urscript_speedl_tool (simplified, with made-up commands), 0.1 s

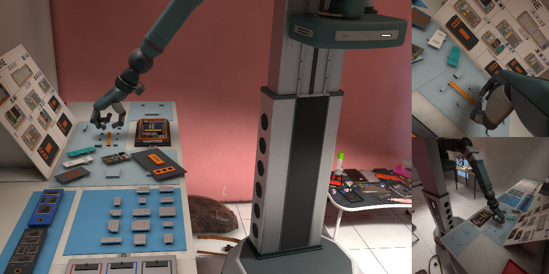R -285 502 1271, 5 100 5, -99 5 -14, 6, tips 18 32 106, 18 62 108, 6 43 74. Base. Camera 527, 1 38 93, 100 -3 0

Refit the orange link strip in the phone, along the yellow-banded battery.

speedl(in_tool([0.002, 0.002, 0.008, 0.00, 0.00, 0.00]), a=5)
rq_move(237)
set_thumb([0.000, 0.000, 0.000])
set_index([0.000, 0.000, 0.000])
set_middle([0.000, 0.000, 0.000])
set_base([0.000, 0.000, 0.00])
